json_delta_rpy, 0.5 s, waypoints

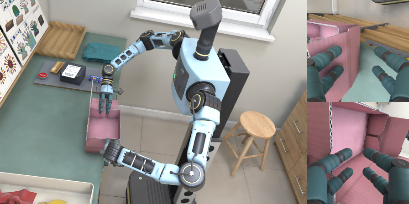R 425 -94 890, 6 86 -51, -9 52 85, 16, tips 19 -16 131, 19 16 131, -19 16 131, -19 -16 131. L 399 186 897, -3 -63 -78, 3 78 -63, 49, tips 18 33 131, 19 -32 131, -19 -33 131, -19 33 131. Base. Camera 506 1050 1960, -21 -74 -64, -98 12 18

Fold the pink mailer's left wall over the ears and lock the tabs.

{"right": {"position": {"x": 0.3, "y": 0.1, "z": -9.0}, "rotation": {"roll": 1.4, "pitch": 1.9, "yaw": 0.0}, "grip": 0.16, "thumb": {"thumb_x": 0.4, "thumb_y": -1.6, "thumb_z": 0.3}, "index": {"index_x": 0.0, "index_y": 0.2, "index_z": 0.1}, "middle": {"middle_x": 0.0, "middle_y": -0.4, "middle_z": 0.5}, "ring": {"ring_x": 0.0, "ring_y": -26.1, "ring_z": 2.3}}, "left": {"position": {"x": 1.0, "y": -5.7, "z": 2.5}, "rotation": {"roll": 0.8, "pitch": -0.1, "yaw": -0.1}, "grip": 0.46, "thumb": {"thumb_x": 0.0, "thumb_y": 0.1, "thumb_z": 0.0}, "index": {"index_x": 0.0, "index_y": -3.0, "index_z": 1.0}, "middle": {"middle_x": 0.0, "middle_y": -0.5, "middle_z": 0.1}, "ring": {"ring_x": 0.0, "ring_y": 0.2, "ring_z": 0.0}}, "base": {"forward": -0.2, "left": 0.2, "turn_left": 0.0}}
